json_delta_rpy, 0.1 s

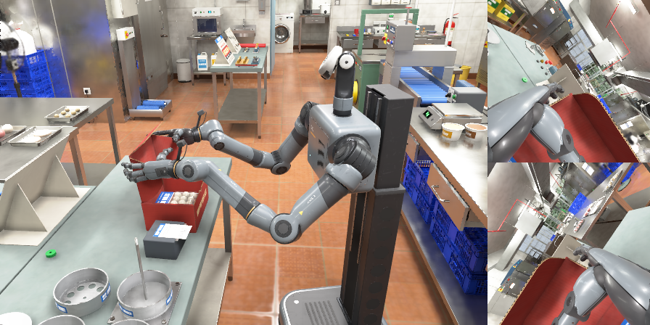R 697 -204 283, 72 70 -1, 68 -70 -20, 96, tips 17 -36 107, 32 130 106, 6 132 108, -20 130 104. L 732 -59 280, 35 -94 -2, -92 -35 19, 96, tips 17 37 106, 32 -130 106, 6 -131 108, -20 -130 104. Base. Camera 527 1230 852, -10 -90 -43, -99 12 -2

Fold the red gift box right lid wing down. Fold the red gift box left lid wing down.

{"right": {"position": {"x": -0.3, "y": 6.5, "z": -4.5}, "rotation": {"roll": -1.1, "pitch": -0.3, "yaw": -1.2}}, "left": {"position": {"x": -3.3, "y": -5.9, "z": -4.8}, "rotation": {"roll": 0.7, "pitch": -0.9, "yaw": 1.1}}, "base": {"forward": -0.1, "left": 0.0, "turn_left": 0.0}}
